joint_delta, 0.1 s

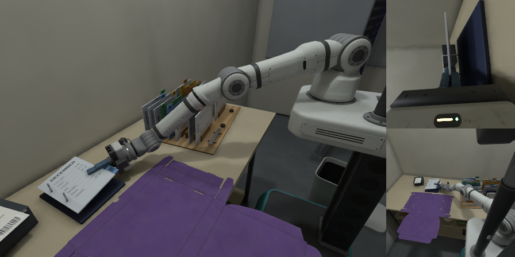R joints -39 96 33 133 39 -59, 698 641 65, 39 91 -16, 1 -17 -98, 3. Torso joints 596. Base. Camera 125 904 535, 45 -73 -51, -86 -51 -3

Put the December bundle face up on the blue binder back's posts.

R500525462480482517497 B500500500
